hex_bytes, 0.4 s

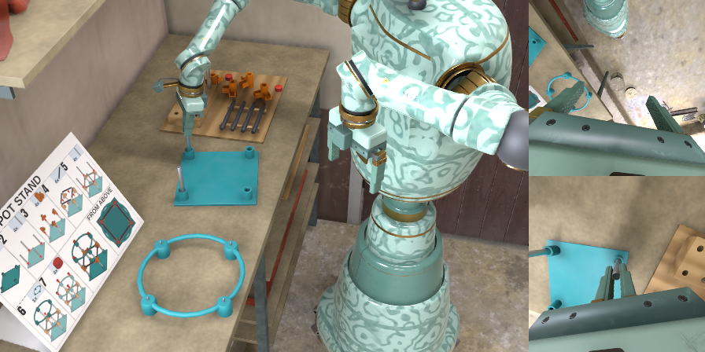R -252 1121 1479, -18 98 -6, -34 0 94, 12. L 142 848 978, 0 100 0, 57 0 -82, 110. Base. Camera 1228, -2 66 75, 100 4 0

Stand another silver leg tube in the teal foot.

7ED802885800800800FFF800800800800800800000800800800
